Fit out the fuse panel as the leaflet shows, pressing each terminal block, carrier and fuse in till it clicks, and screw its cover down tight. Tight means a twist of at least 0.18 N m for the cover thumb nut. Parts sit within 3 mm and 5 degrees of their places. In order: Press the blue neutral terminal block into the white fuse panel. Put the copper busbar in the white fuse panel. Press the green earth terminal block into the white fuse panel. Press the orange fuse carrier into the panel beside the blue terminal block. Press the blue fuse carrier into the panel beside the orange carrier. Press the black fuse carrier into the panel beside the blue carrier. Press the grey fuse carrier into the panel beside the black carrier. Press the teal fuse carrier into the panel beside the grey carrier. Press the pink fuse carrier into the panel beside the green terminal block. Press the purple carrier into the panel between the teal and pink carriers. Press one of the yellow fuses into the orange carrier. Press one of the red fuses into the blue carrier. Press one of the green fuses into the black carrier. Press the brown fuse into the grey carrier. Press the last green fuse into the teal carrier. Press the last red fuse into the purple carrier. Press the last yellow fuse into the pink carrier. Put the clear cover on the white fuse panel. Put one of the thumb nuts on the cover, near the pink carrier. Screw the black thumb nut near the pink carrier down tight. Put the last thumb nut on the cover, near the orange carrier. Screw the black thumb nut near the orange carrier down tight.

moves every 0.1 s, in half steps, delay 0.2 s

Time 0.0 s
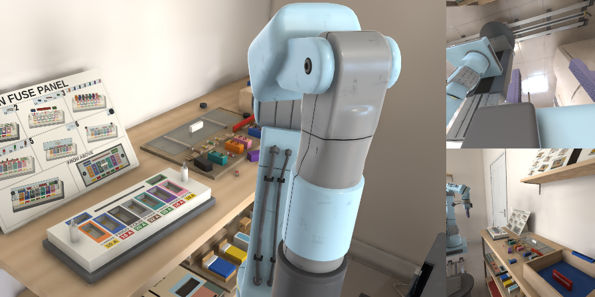C528 R543607462500600500558500581072e525553382

hold
B500495500
B500484500
B501469500
B501457500
B501448501
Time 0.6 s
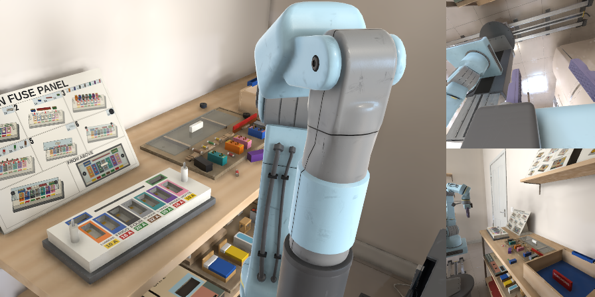C528 R545607466500600500558500581072e526553384

B501446501
B501450500
B501458500
B501471500
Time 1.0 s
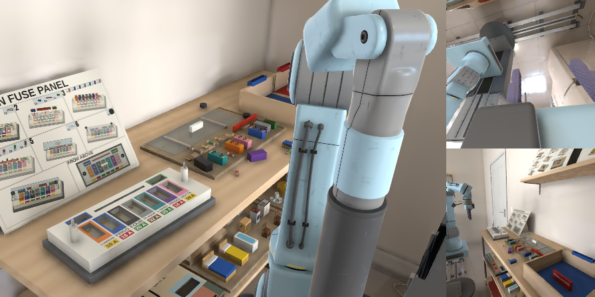C528 R560607486500600500558500581072e541553406

B500486500
hold
hold
hold
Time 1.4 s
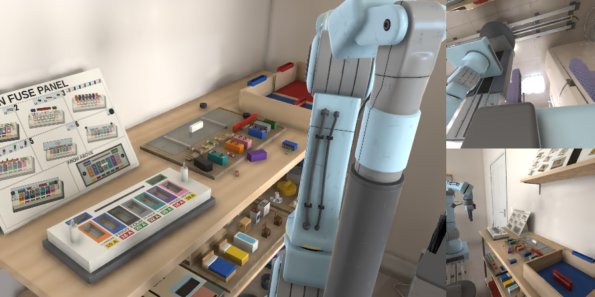C528 R564607493500600500558500581072e546553413

hold
hold
hold
R500510515497492495480
R501520532495482490500
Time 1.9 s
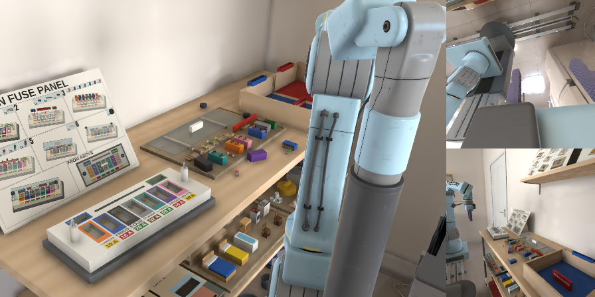C528 R564607493500600500558500581072e546553413

R502532551490470485500
R504538559489464480500
R504542566490460476500
R506542566492460477500
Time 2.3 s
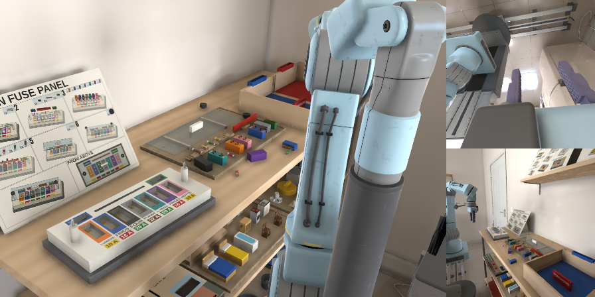C528 R564613501509599495544500590052e547555424

R504542568494460477500
R503542570496460476500
R504540568499460475500
R505540570501460475500
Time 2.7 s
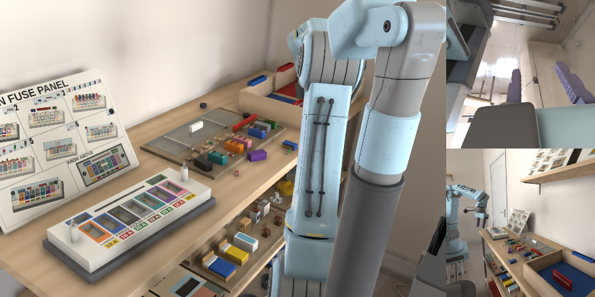C528 R565622516528596495515501599052e547559439

R504542572503460476500
R503540570505462476500
R503540571507460475500
R502540573509460476500
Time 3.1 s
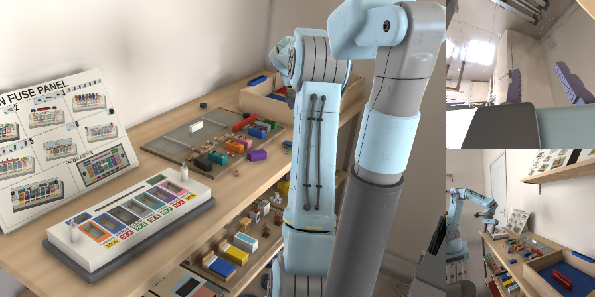C528 R566631531545589506484501599052e545564450

R503540571511460476500
R503540571513460477500
R503538571512462479500
R502538573514462479500
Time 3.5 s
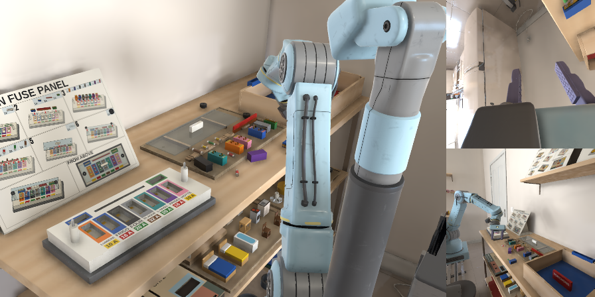C528 R567640547556578527455500589052e542569458

R499538575516460480500e498526535
R498538572518460482500
R499544568518462487500
R497548555515468490500
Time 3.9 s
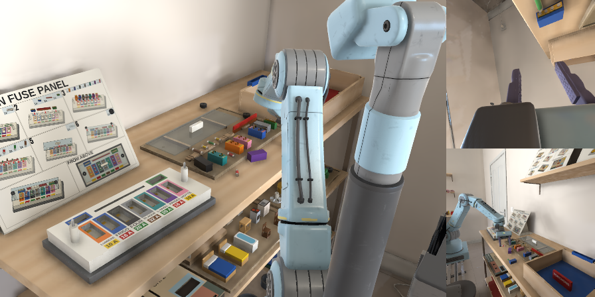C528 R566649563555565552431501572052e541576466

R499548533510480493500
R499542512505492497500
R499526502
hold
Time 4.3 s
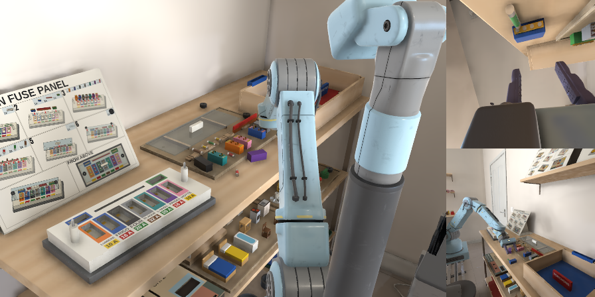C528 R566658573548557567419501558052e539581472

hold
hold
R507512498
R509524496502500501500
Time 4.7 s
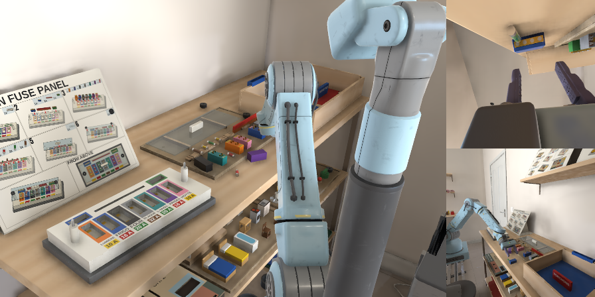C528 R566662573548556568418500558052e539582474

R507532498
R502530501
R500528500
R500526500
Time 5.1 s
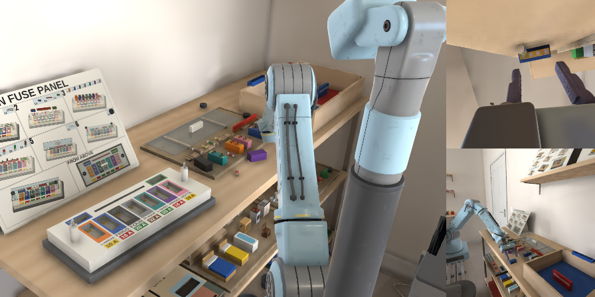C528 R567668573548556568418500558052e539585476

R498518501
R498508501
hold
hold
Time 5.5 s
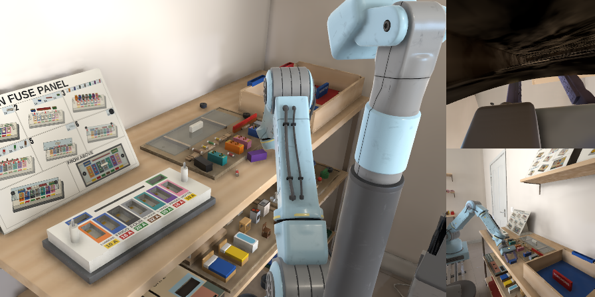C528 R567672573548556568418500558052e539587478

R500500500500500500460
R500500500500500500460
R500500500500500500460
R500500500500500500460
R500500500500500500490
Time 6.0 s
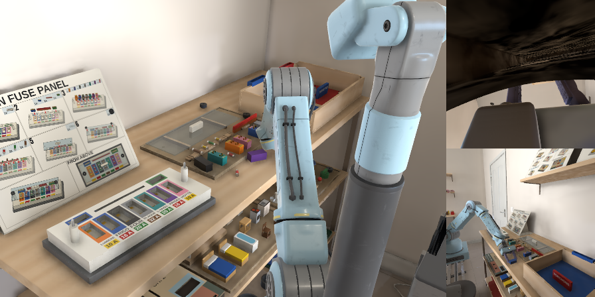C528 R567672573548556568418500558044e538587478

R500500500500500500490
R500500500500500500490
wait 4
R500476500500502500500
R497454497498504499500e500478479
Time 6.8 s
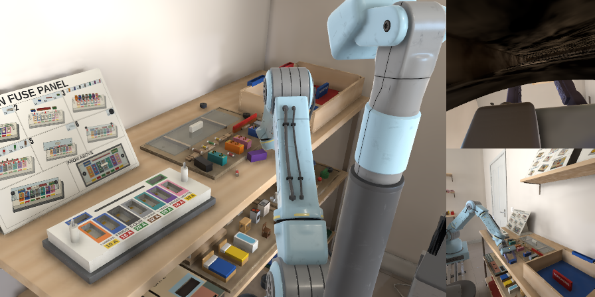C528 R567672573548556568418500558044e538587478

R484446483497518503500e503474474
R473454470494532507500e496478478
R462462460488544511500e482484484
R450476448487554515500e471496494
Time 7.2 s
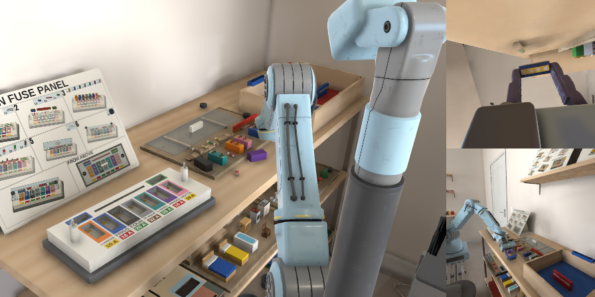C528 R565664571551557564422500563044e539583474

R438484439487564517500e463504500
R435486436488566520500
R431486437491568523500
R431486437494568521500
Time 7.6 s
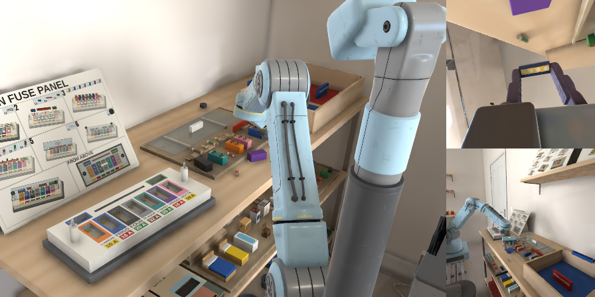C528 R553657559566569531458499591044e531582472

R429484436496568522500
R432484439500568523500
R430484440504570522500
R431486443505566520500
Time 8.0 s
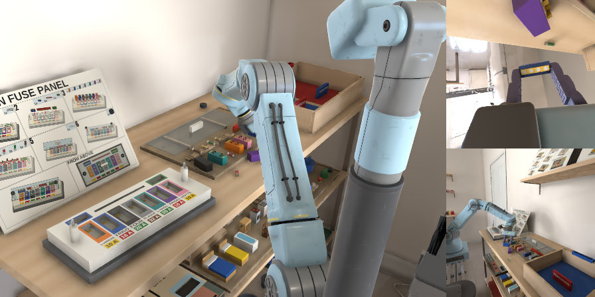C528 R538653545559580496507500600044e525583472

R429484442509568519500
R429482442512568518500
R427482444513568518500
R430484447514568516500e508468463
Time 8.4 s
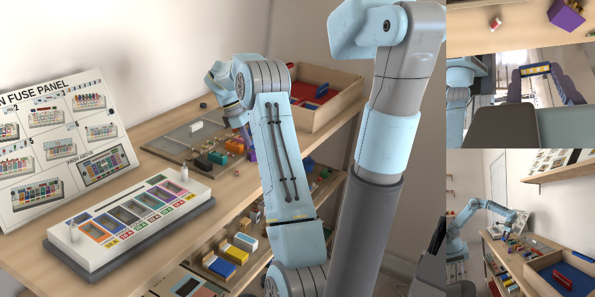C528 R525651534541588477549500587044e524581470

R430484447517570513500
R431482449518568509500
R429482449521568508500
R433484450521566506500
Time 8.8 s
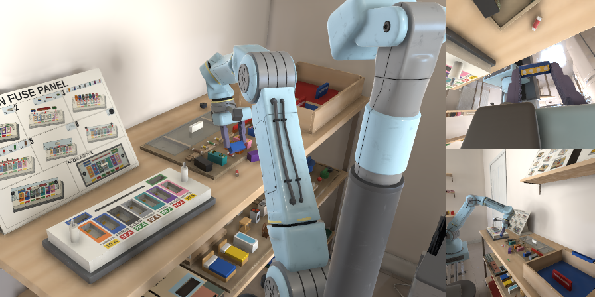C528 R507646520514595474589500546044e524572458

R433482450522566504500
R433480452520566502500
R437482453521566498500
R438482453520564495500
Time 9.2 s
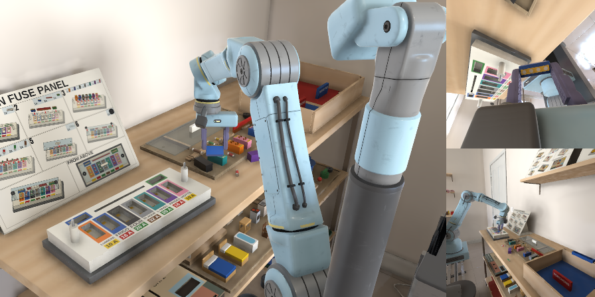C528 R492642509500599486600500497044e522564443

R440482454519562493500
R442482456517562490500
R444484455515562490500
R441482452516564488500
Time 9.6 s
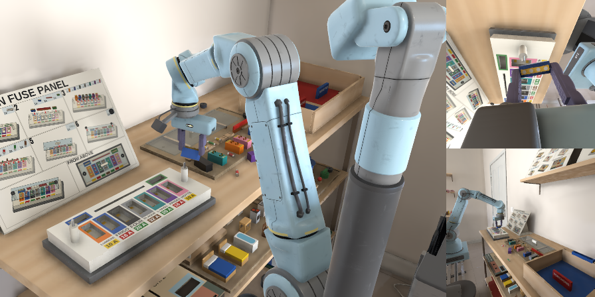C528 R478638499501600502587500451044e518560431

R441480450515564484500
R440482449512566480500
R440482448510568480500
R442480448507566481500
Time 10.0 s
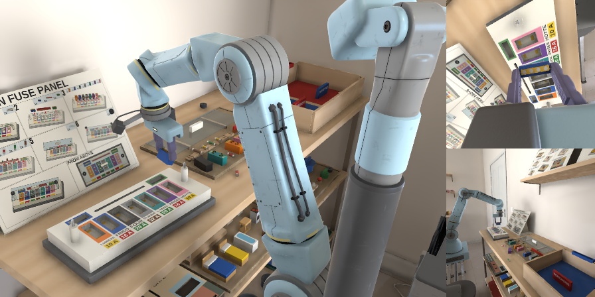C528 R465634488515598510554500416044e509561425

R441480446505566481500
R439482445502566478500
R439482443500566477500
R441480444495564480500
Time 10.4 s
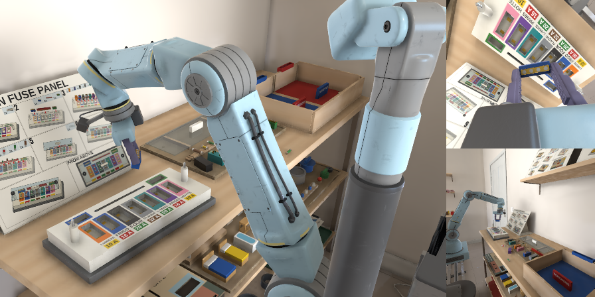C528 R452630476534594502506500400044e495567424

R441482444493564481500
R441496446491562481500
R443514446490558483500
R462550464493540490500
